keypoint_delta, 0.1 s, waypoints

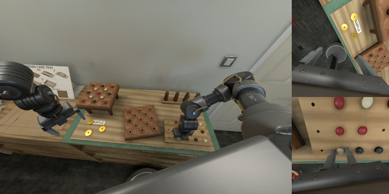R 222 698 246, 0 100 0, 99 0 12, 32. L -367 463 223, 0 100 0, 71 0 70, 110. Base. Head -16 49. Camera 747, 0 75 66, 100 0 0

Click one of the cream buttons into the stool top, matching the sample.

R498500500534501504470500496 L500500500501501499499501500 B501500500 E505500
